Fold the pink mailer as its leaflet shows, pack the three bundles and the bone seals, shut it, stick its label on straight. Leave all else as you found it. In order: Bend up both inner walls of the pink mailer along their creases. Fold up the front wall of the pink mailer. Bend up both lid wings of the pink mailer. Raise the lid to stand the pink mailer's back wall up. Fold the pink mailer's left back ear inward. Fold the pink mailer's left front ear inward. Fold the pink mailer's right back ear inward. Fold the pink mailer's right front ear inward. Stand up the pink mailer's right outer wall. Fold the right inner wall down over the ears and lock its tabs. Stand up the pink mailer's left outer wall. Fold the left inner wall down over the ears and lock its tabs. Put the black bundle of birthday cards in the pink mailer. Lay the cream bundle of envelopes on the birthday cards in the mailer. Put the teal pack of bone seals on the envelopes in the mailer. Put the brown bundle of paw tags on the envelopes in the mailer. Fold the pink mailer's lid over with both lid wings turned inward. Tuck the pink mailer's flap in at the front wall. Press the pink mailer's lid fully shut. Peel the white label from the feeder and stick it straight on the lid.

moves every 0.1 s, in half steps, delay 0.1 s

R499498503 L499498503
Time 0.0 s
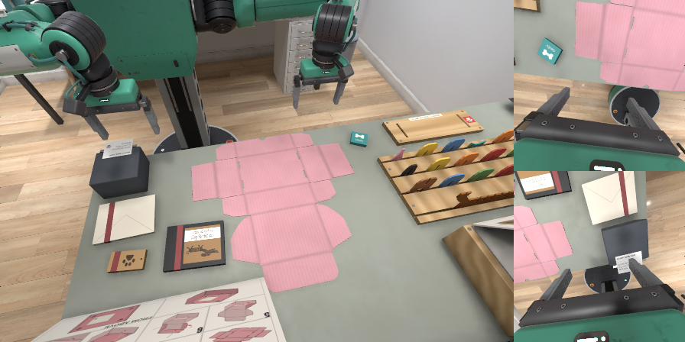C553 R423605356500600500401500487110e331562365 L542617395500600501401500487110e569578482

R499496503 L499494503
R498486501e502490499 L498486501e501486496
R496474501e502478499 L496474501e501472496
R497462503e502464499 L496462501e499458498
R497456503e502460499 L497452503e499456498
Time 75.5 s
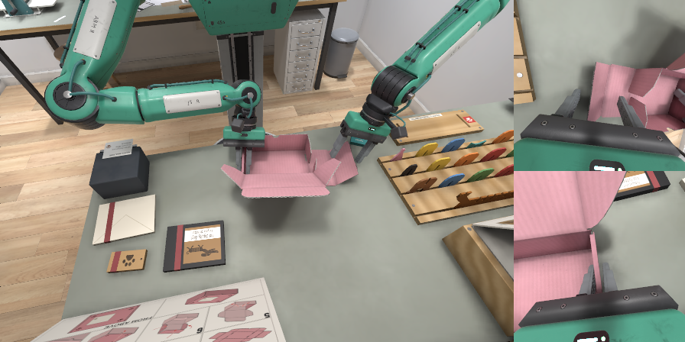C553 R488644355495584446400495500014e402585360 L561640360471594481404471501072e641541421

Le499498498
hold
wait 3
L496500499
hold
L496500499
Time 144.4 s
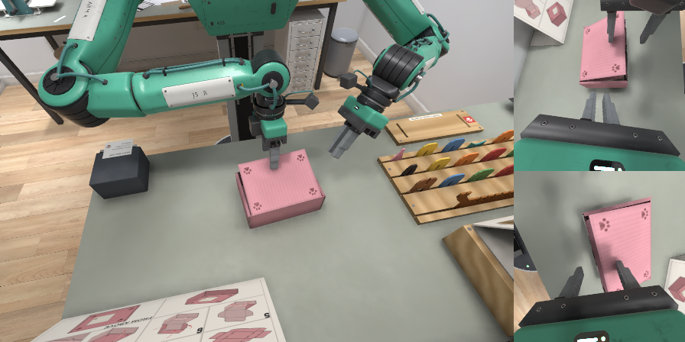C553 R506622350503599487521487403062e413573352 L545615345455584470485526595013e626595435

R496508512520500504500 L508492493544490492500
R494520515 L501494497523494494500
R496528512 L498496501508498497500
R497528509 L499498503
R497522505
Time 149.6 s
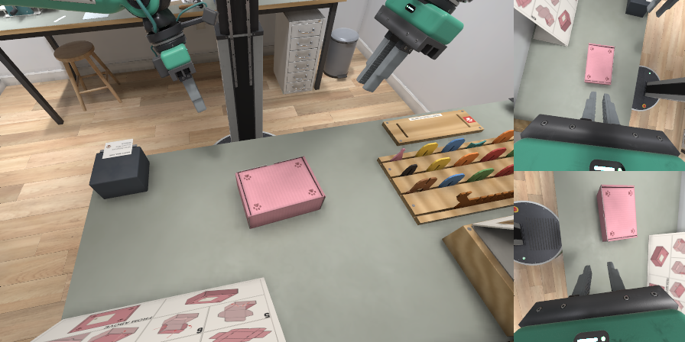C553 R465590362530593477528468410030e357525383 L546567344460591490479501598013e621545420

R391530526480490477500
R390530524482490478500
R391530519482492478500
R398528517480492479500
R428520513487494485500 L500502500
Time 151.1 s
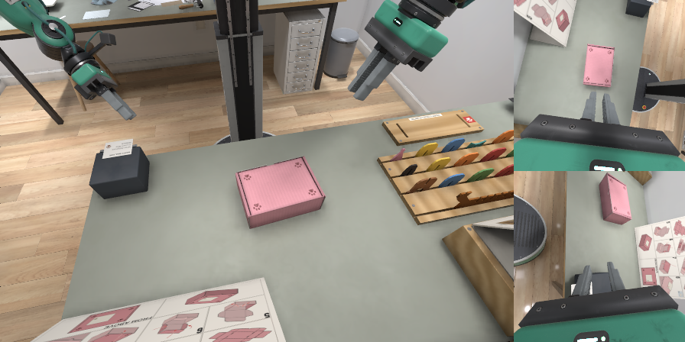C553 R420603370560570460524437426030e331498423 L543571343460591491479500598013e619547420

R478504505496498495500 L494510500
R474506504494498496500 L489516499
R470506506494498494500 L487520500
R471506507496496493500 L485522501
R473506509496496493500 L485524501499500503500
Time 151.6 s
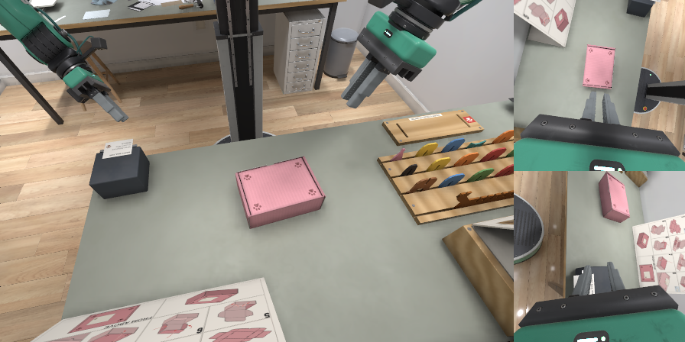C553 R413605371563566458523433429030e331496423 L541575342460591491479501598013e617549419

R473506507494498496500 L485524499
R473506507494498496500 L487524498
R471506507494496494500 L485524499
R444516510490494489500 L471546495501500502500
R414526514484494482500 L453572492499500504500
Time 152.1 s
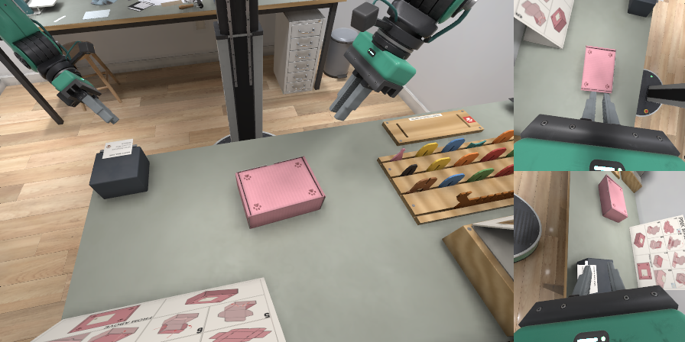C553 R406607372568560457521429433030e331495424 L537582341459591491479501598013e614552419

R402536515480492479500 L442590492499500504500
R411540512480490479500 L440590490499500503500
R447542507484492484500 L442590490499500503500
R482540502489494487500 L446588488499500504500
R503526501 L455574492499500504500
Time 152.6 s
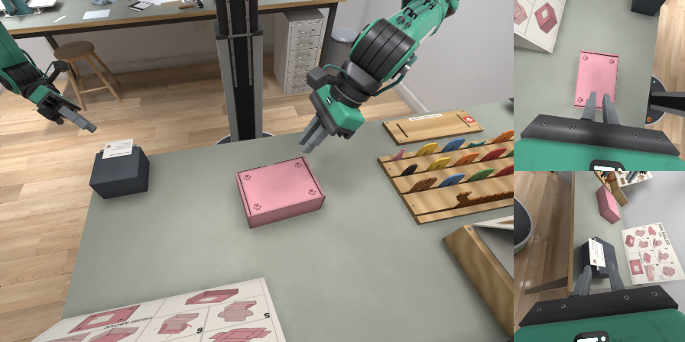C553 R384616374579542455512417445030e331505425 L522603338456589491479500598013e602561418

R504508501497500499500 L468552494
R503498501498500501500 L483528499
L494510502
hold
hold
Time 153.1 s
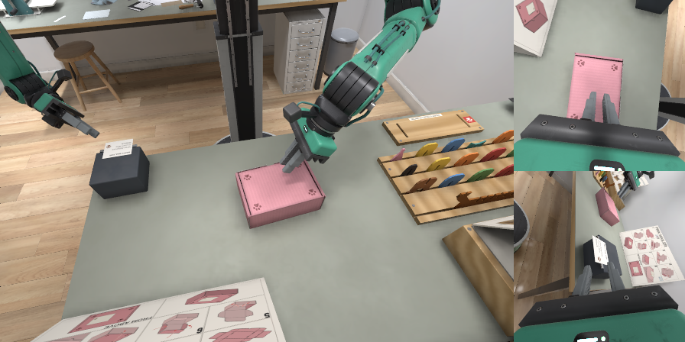C553 R384620374581537455510415448030e333511425 L515616337454589491480500598013e595565417

hold
hold
R503498501
L505496503
R503498501
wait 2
R513508494500500500494
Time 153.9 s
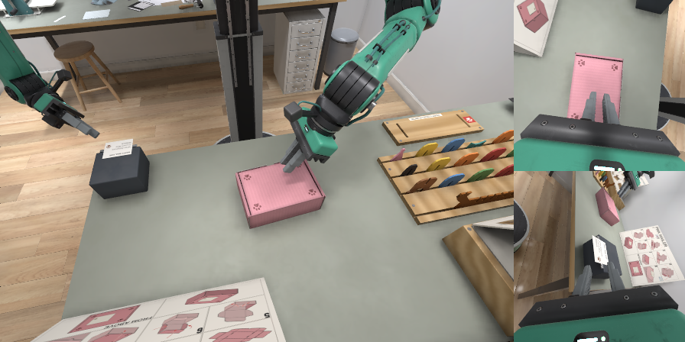C553 R384620374581537455510415448030e333511425 L515615337454589491480500598013e595565417

R525518487
R537522479
R541518478
R536510482
R526504489500500500488
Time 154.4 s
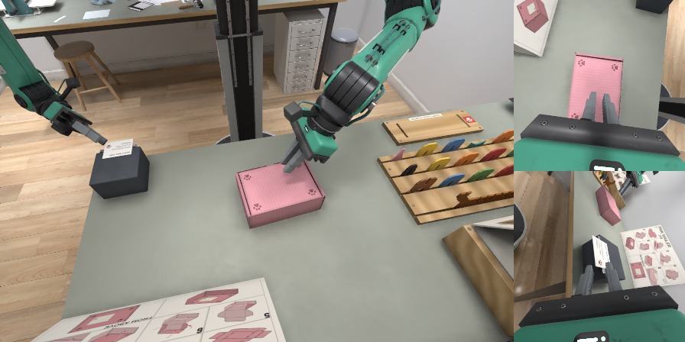C553 R391624370581537455510415448024e334517424 L515615337455589491480500598013e595565417

R513498496
R506496500500500500487
R501496502
R501496502499500503500
R501494504496500514500
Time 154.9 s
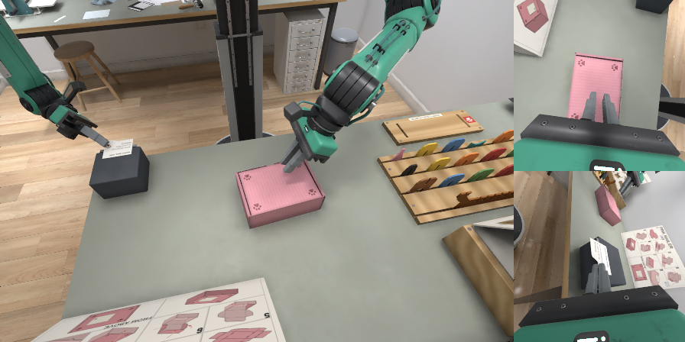C553 R394625368581537456510415448000e335519424 L515615337455589491480500598013e595565417

R501492504494502527500
R501490502492502539500
R503486501490500541500
R503478503493500536500
R503470503495500525500
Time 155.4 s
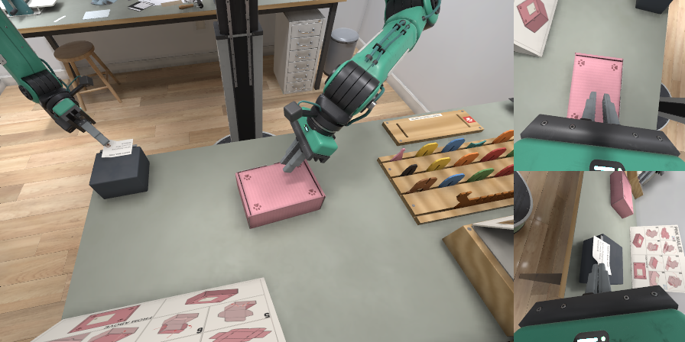C553 R395624368569555453532418452000e332510424 L515615337454589491480500598013e595565417

R506462504497500505500 L501498502
R507462508499498490500
R504472507498498488500
R504490505500500494500
R503498501
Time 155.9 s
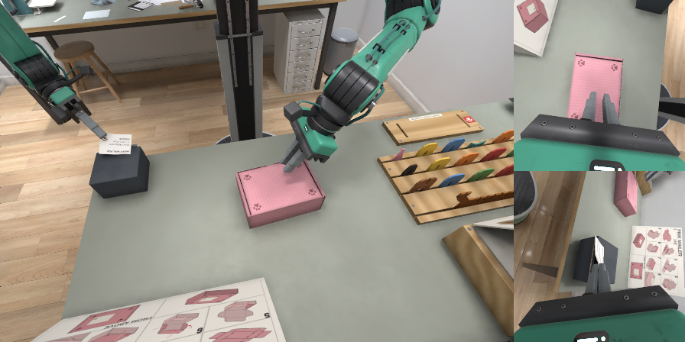C553 R396618368565559452538420453000e331503424 L515615337454589491480500598013e595565417

R502498499499500498500
R503498501
hold
hold
hold
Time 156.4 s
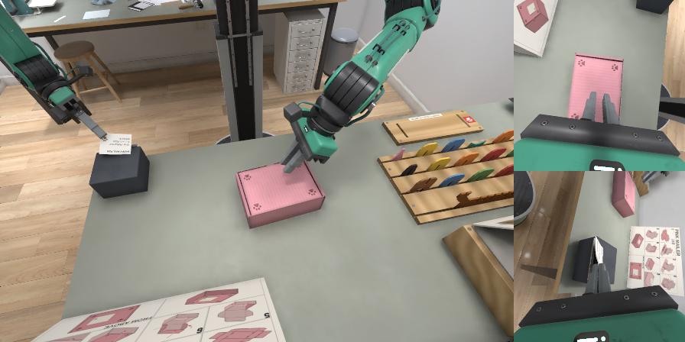C553 R396617368566557452536419453000e331503424 L515616337454589491480500598013e595565417

R501498504
hold
hold
hold
R525484500499500498500
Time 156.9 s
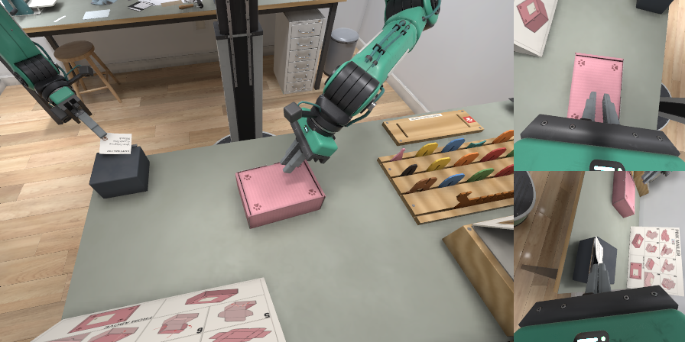C553 R396617369566557452536419453000e331503424 L515616337455589491480500598013e595565417

R551472494497498497500 L501500502
R579474484497498497500 L503502501500498500500
R597484474496496495500 L502502499
R610494470496496493500 L500500500499498503500
R615498464494496494500 L498500501499498503500
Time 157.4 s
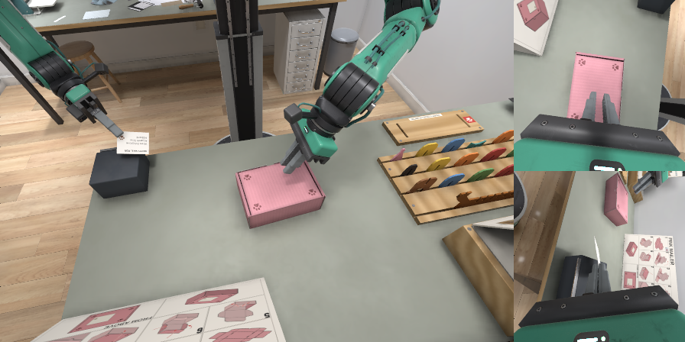C553 R413613364569554452534417456000e332507424 L515616336455589490479500598013e595566417

R615502466494496496500 L501502502500498500500
R613502465494496496500
R615502466496496495500 L501500502500498500500
R613502467496496495500 L500502500
R614506469494496496500 L500502500500498500500
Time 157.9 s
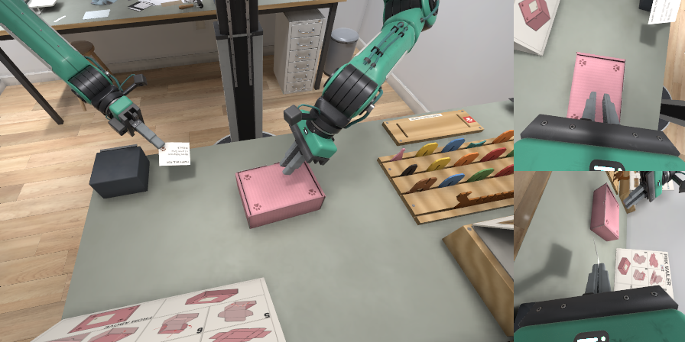C553 R442614355573548452532414461000e339530423 L514617336454588489477500597013e594566418

R614508469494496494500 L500500500500498500500
R615510471496496493500 L501500502500498500500
R613510467496496495500 L501502502500498500500
R612512469494496496500e584582481
R613512471494496496500e588574473 L501502502500498500500
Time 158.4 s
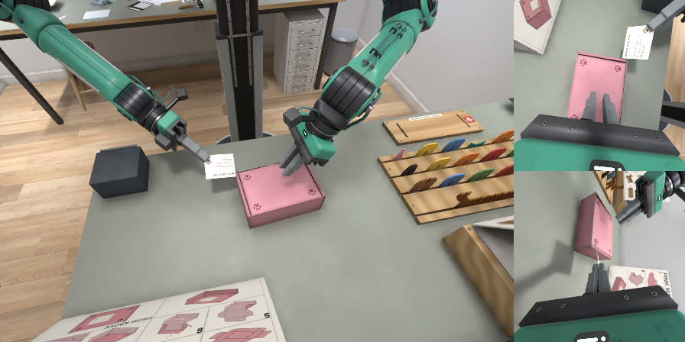C553 R470617345578542453528410466000e357555421 L514618336455588489475499597013e594566418

R610512470494498496500e589562469
R608510471494498496500e589552464 L500502500498498501500
R589506477496496495500e573538467
R565506485e554524474 L501500502500498500500
R531502492497500499500
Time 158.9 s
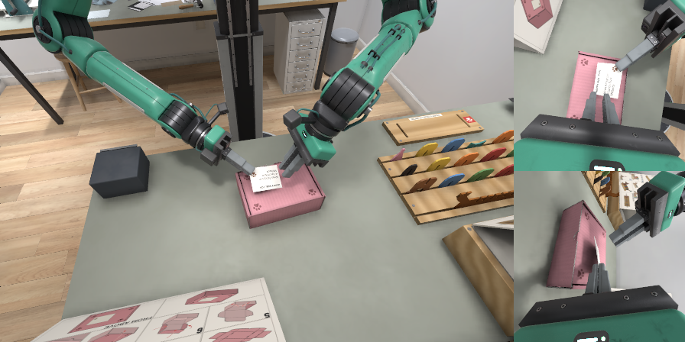C553 R496620338581537454525408470000e379570413 L514619335455588488474500597013e593567418

L499498503
R499498503500500500500
hold
hold
hold
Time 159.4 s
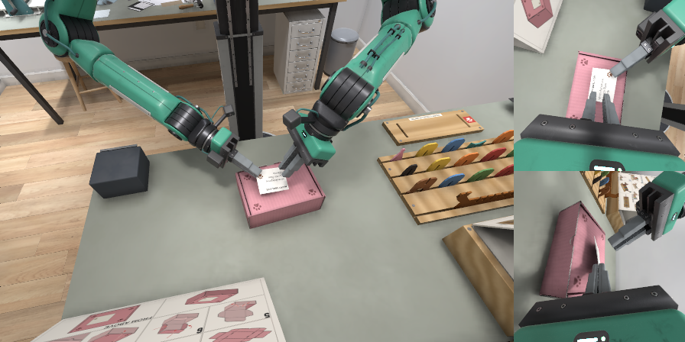C553 R499621337581536453525408471000e382572412 L514619336455588488473500596013e593567418

hold
R499498503
hold
hold
hold
R497502499495500504500 L494512500
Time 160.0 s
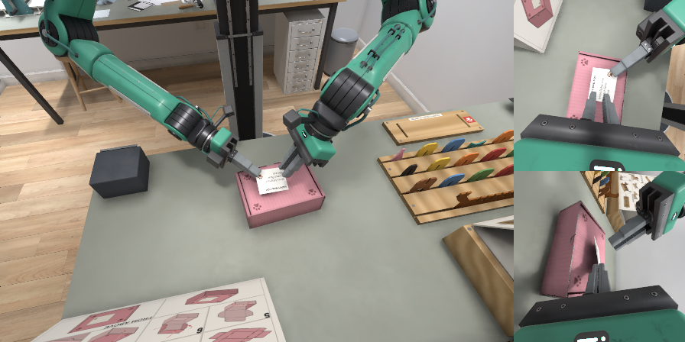C553 R499621337581536453525408471000e382572411 L514619336455588488473500596013e593567418

R497506497489500506500 L487526498
R499510498487498506500 L483534499
R501514502489498506500 L485532499
R501512502493498504500 L491530499
R501506504494498502500 L496528501
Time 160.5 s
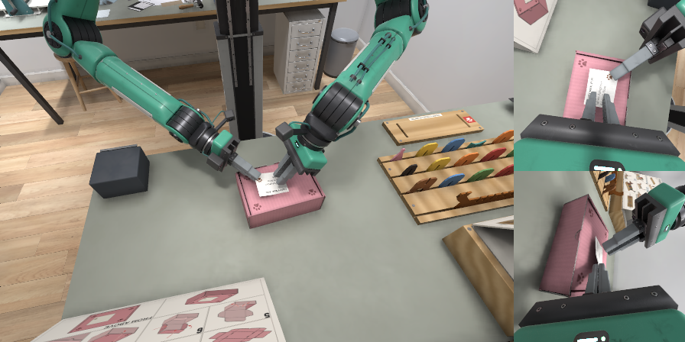C553 R498624336580536451529407479000e383573412 L511626334455588488474500596013e589568417

R503500501496500499500 L499524503
L499520503
L499514503
R501500502500500500512
R503496501
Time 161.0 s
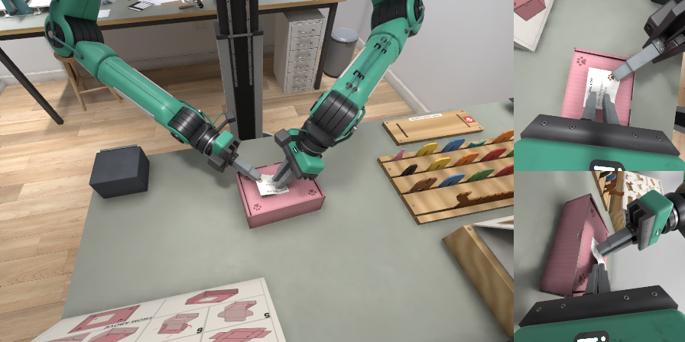C553 R499624336580535450529406481000e384573412 L511629334455588487473500596013e587569418

R502490499
R495488504
R485488507
R473486515 L501514504
R458482525 L503512503501500497500
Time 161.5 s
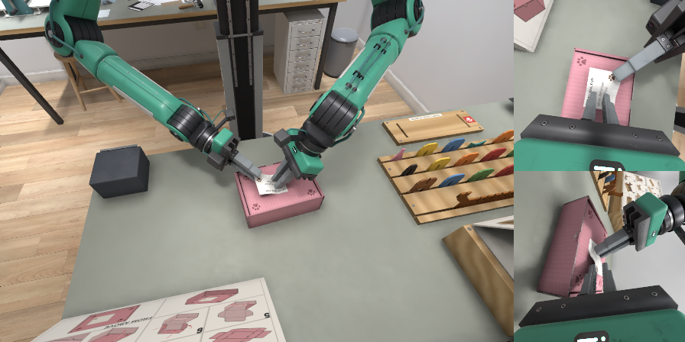C553 R498622337580535451529406481012e383573413 L510629334454588487474500597012e587569418

R430472531 L505500503504500486500
R406460529500500500518 L501490502507500477500
R398454517 L477488495508500474500
R399452500 L461496490506500479500
R398452491 L468512494504500488500
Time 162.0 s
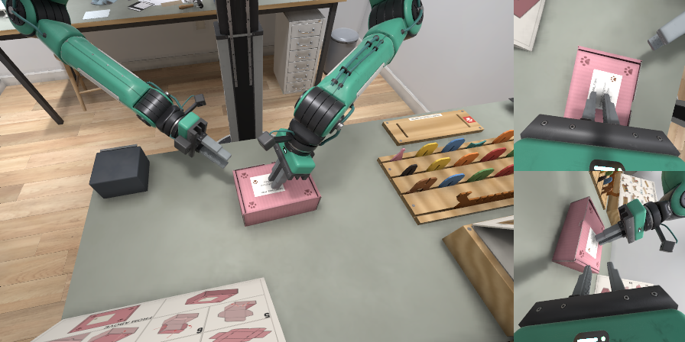C553 R478614342580535451529406481030e366563418 L507628334467594491474500597013e584568412

R398452490e420390463 L489522499
R420462493e443410475 L501516504
R444472497500500500500e461432479 L504512505499500503500
R472484497e480460485 L501500504498500507500
R491494497e493486492 L497486503497500511500
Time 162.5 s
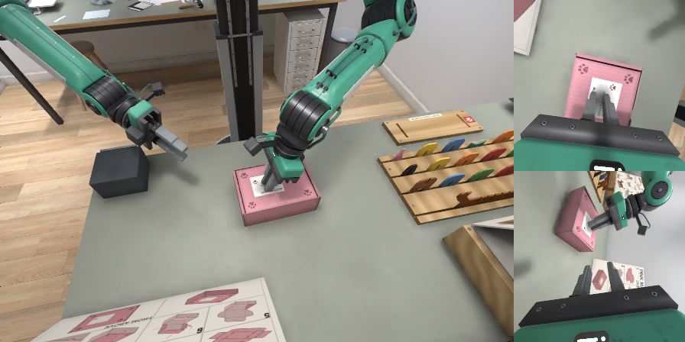C553 R457604341580535451529406481030e348539411 L504629333469595491474500597013e579567409

Re501498496 L478486497501500504500
L462494494502500493500
L466510494501500491500
R499500504 L489524499
L503516501
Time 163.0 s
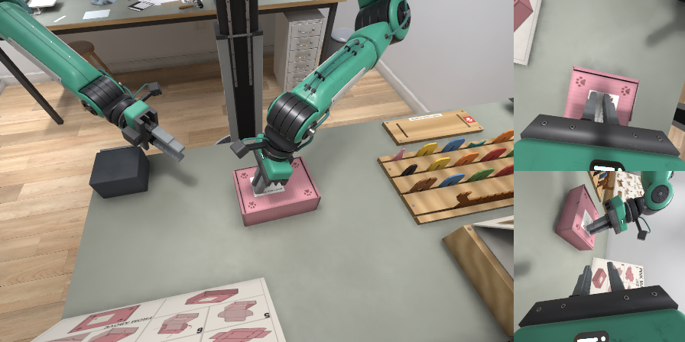C553 R456604340580535451529406481030e347537411 L498629331470595492474500597013e574567407

L504512505
L504494505502500499500
L511472507502500499527
L542454513
L580450524
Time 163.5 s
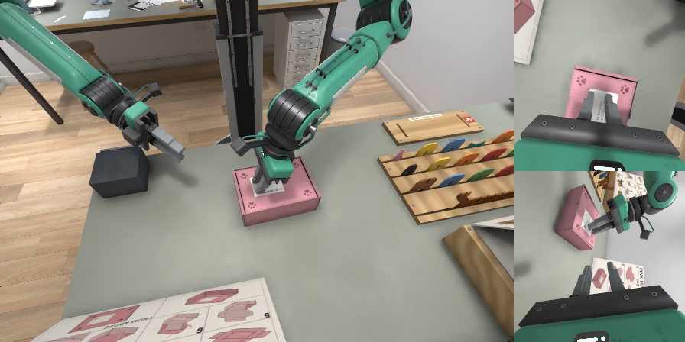C553 R456604340580535451529406481030e347538411 L499628331470595492474500597021e575567407

L601456532
L605456531
L602456529
L602456528
L600458530
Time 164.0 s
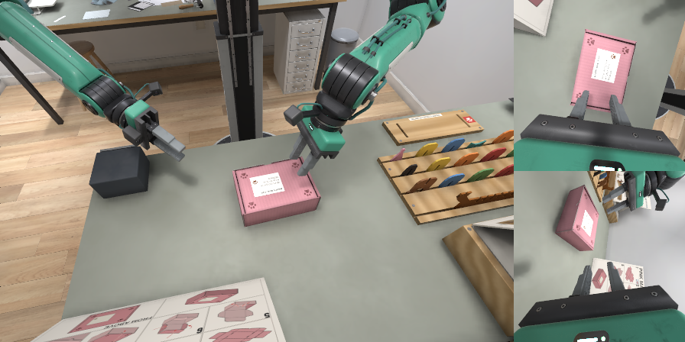C553 R457604340580535451529406481030e347537411 L525615338470595492474500596040e596563415

L598460529
L582466526
L561474518
R501498502 L531486511
hold
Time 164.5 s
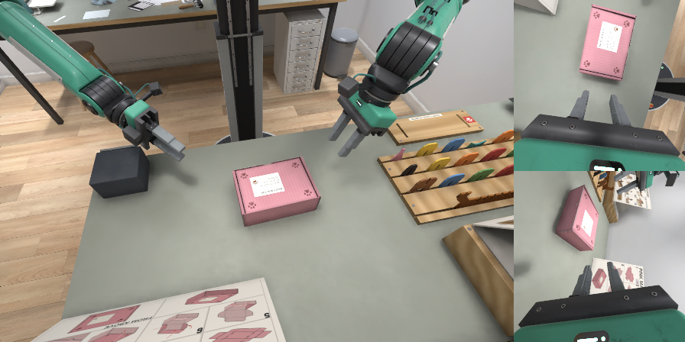C553 R457604340580535451529406481030e347537411 L545606344470595492474500596040e613557425

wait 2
L501498502
hold
R503498503
R503498503
hold
